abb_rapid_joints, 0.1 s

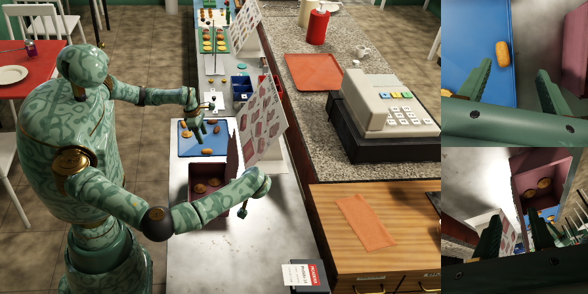R joints 94 43 -82 71 149 -99 -28, 566 -204 1064, -7 57 -82, -99 4 11, 35. L joints 36 43 -29 119 91 -122 -112, 469 250 935, 31 -10 -95, -29 -96 1, 60. Torso joints 339. Base. Camera 384 -1093 2045, 9 75 -66, 99 -10 3
T_ROB_R: MoveAbsJ [93.9,42.5,-81.9,70.6,149.0,-98.8,-28.3], vmax, fine, tool0;
T_ROB_R: g_MoveTo 35.0;
T_ROB_L: MoveAbsJ [35.8,43.1,-29.0,119.4,90.6,-122.1,-111.5], vmax, fine, tool0;
T_ROB_L: g_MoveTo 59.9;
Set_torso [339.3];
Set_base [0.0,0.0,0.0];

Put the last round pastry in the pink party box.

T_ROB_L: MoveAbsJ [26.4,50.7,-20.4,122.9,91.0,-115.7,-119.5], vmax, fine, tool0;
